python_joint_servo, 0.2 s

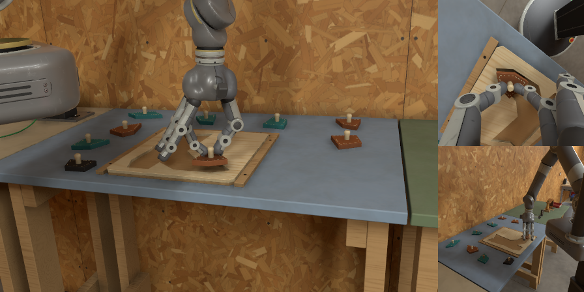R joints 0 39 16 123 -28 26 -135, 467 113 62, -5 2 -100, -94 33 5, 10, tips 0 -19 175, 30 102 174, 0 14 177, -30 102 174. Torso joints 880. Base. Camera 0 -689 366, 49 81 -31, 84 -53 -5
arm.servo_j([0.003, 0.681, 0.280, 2.151, -0.488, 0.458, -2.348])
arm.gripper.move(0.010)
arm.move_thumb(0.000, -0.019, 0.175)
arm.move_index(0.030, 0.102, 0.174)
arm.move_middle(0.000, 0.014, 0.177)
arm.move_ring(-0.030, 0.102, 0.174)
torso.move(0.880)
base.move(0.000, 0.000, 0.000)

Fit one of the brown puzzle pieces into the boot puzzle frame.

arm.servo_j([-0.005, 0.698, 0.271, 2.147, -0.492, 0.442, -2.337])
arm.gripper.move(0.000)
arm.move_thumb(0.000, -0.014, 0.173)
arm.move_index(0.030, 0.109, 0.170)
arm.move_middle(0.000, 0.005, 0.174)
arm.move_ring(-0.030, 0.109, 0.170)
